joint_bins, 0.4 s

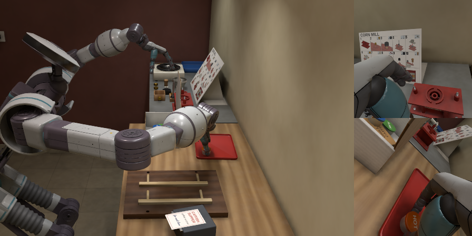R joints 132 38 -96 91 109 -51 -43, 825 -33 28, 21 -1 -98, 6 100 0, 21, tips 21 27 153, 23 82 155, 9 55 83. L joints 124 91 -60 113 81 -79 60, 647 532 246, 18 -29 -94, -86 -51 -1, 119, tips 22 14 152, 30 -130 154, 6 -130 154. Torso joints 285. Base. Camera 521 -1605 866, 9 91 -40, 100 -9 3

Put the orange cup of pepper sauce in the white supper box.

137 141 133 139 138 122 129 14 128 128 128 128 128 128 128 128 128 129 128 129 128 128 127 128 255 128 128 128 128 128 128 128 128 128 127 128 128 128
